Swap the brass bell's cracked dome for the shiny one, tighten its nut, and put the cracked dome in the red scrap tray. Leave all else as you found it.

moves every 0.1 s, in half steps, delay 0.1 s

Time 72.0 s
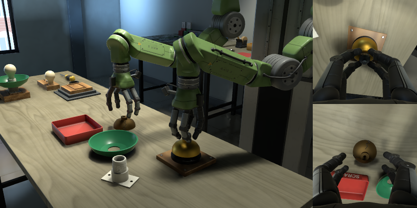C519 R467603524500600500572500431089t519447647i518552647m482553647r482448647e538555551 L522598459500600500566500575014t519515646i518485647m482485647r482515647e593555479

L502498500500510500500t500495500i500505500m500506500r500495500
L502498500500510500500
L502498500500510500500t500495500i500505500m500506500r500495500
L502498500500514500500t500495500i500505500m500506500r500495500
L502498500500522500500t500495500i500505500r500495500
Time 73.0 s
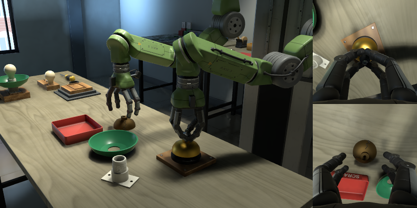C519 R467603524500600500572500431089t519447647i518552647m482553647r482448647e538555551 L521598458500600500599500510000t519505645i518493646m482495646r482507646e593554479

L504498500500606500500
L504496500500608500500
L504496500500606500500t499490495
L502498500500606500500
L504498500500606500500
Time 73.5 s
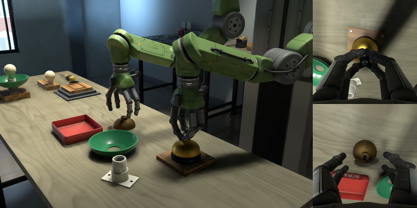C519 R467603524500600500572500431089t519447647i518552647m482553647r482448647e538555551 L521598459500600500556500417000t519505645i518494646m482496646r482507646e594550480

L504496500500606500500
L502498500500606500500
L502498500502606500500
L502496500500606500500
L502498500500606500500
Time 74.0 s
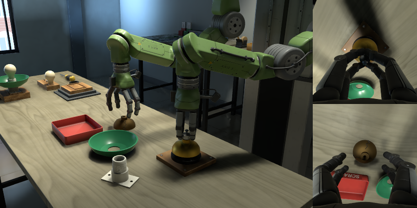C519 R467603524500600500572500431089t519447647i518552647m482553647r482448647e538555551 L521598459500600501472501404000t519505645i518494646m482496646r482507646e595548480

L502498500500606500500
L502496500500608500500
L502498500500608500500
L502498500500606500500
L502496500500606502500
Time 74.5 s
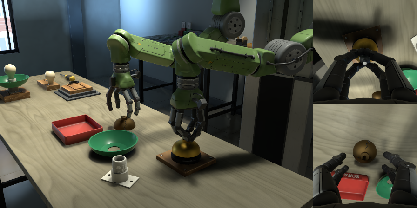C519 R467603524500600500572500431089t519447647i518552647m482553647r482448647e538555551 L521598458501600500402501480000t519505645i518494646m482496646r482507646e595543480

L502498500502606500500
L502498500502606500500
L502498500500606500500
L502498500500606502500
L502496500500606502500
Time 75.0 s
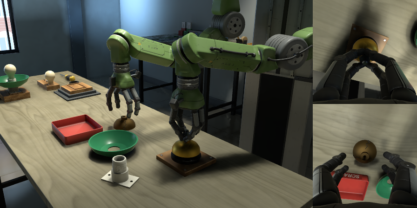C519 R467603524500600500572500431089t519447647i518552647m482553647r482448647e538555551 L521598458501600500422500563000t519505645i518494646m482496646r482507646e595540480

L502498500500606500500
L502498500500606500500
L502496500500600500500
L502498500500564500500
hold
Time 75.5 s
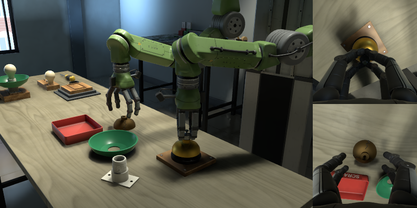C519 R467603524500600500572500431089t519447647i518552647m482553647r482448647e538555551 L521598458500600500503500600000t519505645i518494646m482496646r482507646e596537480

hold
hold
L504496500502496500500t500491496i500516492m500516492r500484492
L504496500500492500500t500499499i500506496m500505496r500493496
L502498500500490500500t500507501i500496500m500494500r500504500
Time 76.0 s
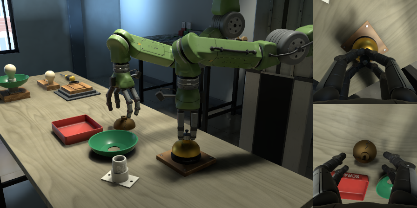C519 R467603524500600500572500431089t519447647i518552647m482553647r482448647e538555551 L521598458500600500504500600000t519505645i518494646m482495646r482507646e596536480

L502498500500482500500t500510502i500492501m500490501r500508501
L502496500500448500500i500492501m500491501
L504498500500412500500i500493501m500492501r500506501
L502500500500396500500i500497501m500497501r500502500
L502500500498394500500
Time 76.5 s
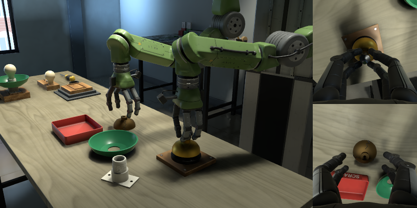C519 R467603524500600500572500431089t519447647i518552647m482553647r482448647e538555551 L521598458500600501450500587014t519515647i518485647m482485647r482515647e595539480

L502498500498392500500
L504500500500392502500i500501500m500501500
L504500500500394502500
L504498500500394500500
L502498500500392500500
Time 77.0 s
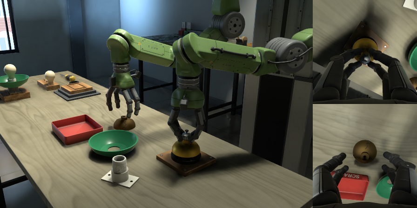C519 R467603524500600500572500431089t519447647i518552647m482553647r482448647e538555551 L522598458500600500400500506014t519515647i518485647m482485647r482514647e595544480

L502500500500392500500
L502500500500394500500
L502498500500394500500
L502498500500394500500
L504500500500392500500
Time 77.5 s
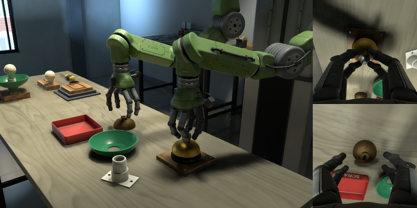C519 R467603524500600500572500431089t519447647i518552647m482553647r482448647e538555551 L521598458500600500432500426014t519515647i518485647m482485647r482514647e595547480

L504498500500392500500
L502498500500394500500
L502500500500394500500
L502500500500392500500
L504498500500392500500
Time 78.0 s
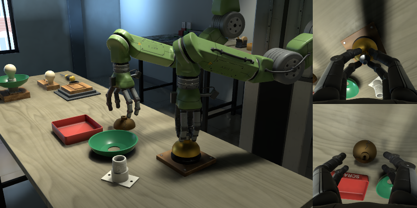C519 R467603524500600500572500431089t519447647i518552647m482553647r482448647e538555551 L521598458500600500534500406014t519515647i518485647m482485647r482514647e594551479

L502498500500394500500
L502498500500394500500e496504498
L502498500500392500500
L504498500500392500500
L504500498500394500500
